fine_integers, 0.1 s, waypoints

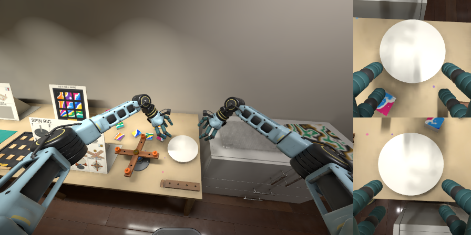R 563 -146 190, 3 50 -87, 100 -5 1, 71, tips 19 -43 131, 19 43 131, -19 43 132, -19 -43 131. L 572 51 191, -3 -50 -87, -100 6 0, 70, tips 19 43 131, 19 -43 131, -19 -43 131, -19 43 131. Base. Head 0 43. Camera 138 0 697, 73 0 -68, 0 -100 0
56317,-14593,19012,-19808,-18873,-5371,7052,1859,-4327,13150,1857,4345,13130,-1857,4301,13158,-1857,-4286,13139,57227,5067,19121,18654,-19805,5015,6967,1862,4286,13092,1857,-4301,13118,-1857,-4287,13080,-1857,4274,13070,0,0,0,12,7503

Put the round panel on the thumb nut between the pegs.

56279,-14677,15173,-19875,-18801,-5371,7120,1859,-4362,13152,1857,4333,13128,-1857,4305,13168,-1857,-4317,13097,57217,4984,15241,18715,-19753,4975,7015,1861,4307,13092,1857,-4336,13117,-1857,-4349,13061,-1857,4337,13051,2,-25,1,-103,7516
